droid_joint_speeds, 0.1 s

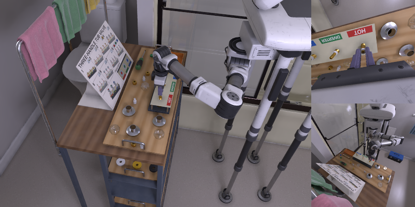R joints -75 98 77 124 76 96 141, 615 79 119, 0 -1 -100, 21 98 -1, 15. Torso joints 596. Camera 663 1103 1096, -2 -69 -72, -100 1 2

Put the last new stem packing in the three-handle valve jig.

[-0.01, -0.08, 0.14, 0.05, 0.14, -0.08, -0.01, 0.92, 0.000]
